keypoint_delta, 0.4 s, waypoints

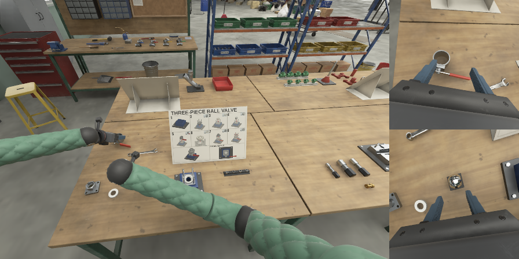R -253 680 393, -2 93 37, 100 0 7, 54. L -448 670 673, 16 69 71, 97 0 -22, 80. Base. Head 0 42. Camera 764, 0 67 74, 100 -1 0

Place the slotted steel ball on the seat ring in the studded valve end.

R501500500499500501499500501 L459520518509486506510486513 B500500500 E500500
